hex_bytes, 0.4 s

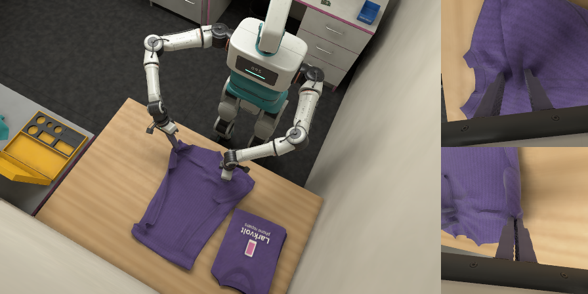R -105 1553 700, 32 91 -27, -68 42 60, 4. L 157 1638 575, 0 100 3, -22 3 -97, 38. Base. Camera 2456, 7 91 41, 100 -8 0

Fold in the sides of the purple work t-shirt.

800800800800800800F578097F08017F08007FEB3D800800800
